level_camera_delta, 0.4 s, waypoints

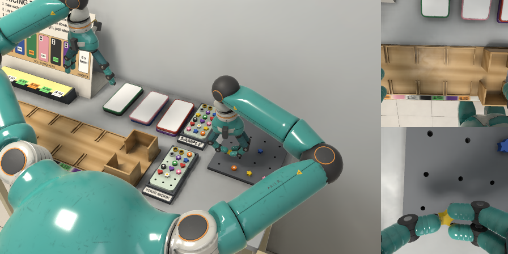R 114 869 803, 11 99 -3, 96 -11 -25, 6, tips 0 -12 129, 12 11 130, -12 11 130. L -291 683 943, 0 100 0, 90 0 -45, 126, tips 0 75 145, 12 -74 147, -12 -74 147. Base. Camera 928, 0 69 72, 100 0 0

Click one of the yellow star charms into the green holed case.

R392500498500499500494t500502499i500497499m500497499 L500499500500500500500 B500500500
